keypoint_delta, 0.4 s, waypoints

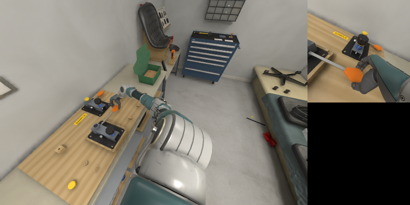R -317 674 538, -10 97 -23, -91 0 41, 40, tips 15 16 124, 24 72 126, 6 70 125, -10 43 56, -22 42 51. Base. Head -68 49. Camera 750, 0 75 66, 100 0 0

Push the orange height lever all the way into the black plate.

R497500493485500506513500494t505536489i497480494m499483494r500500500l501499501 B500500500
